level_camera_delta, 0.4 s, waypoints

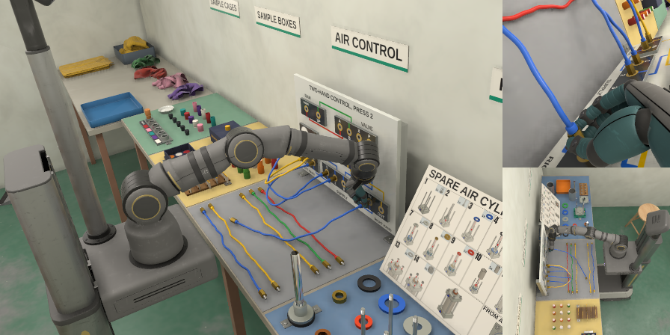R 225 792 1174, 35 94 -1, -44 18 88, 7, tips 14 31 104, 18 51 105, 3 51 105. Base. Camera 881, -6 48 88, 99 12 0

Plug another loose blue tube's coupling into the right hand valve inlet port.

R506499502500500500493t501529484i498478490m501488494 B500500500
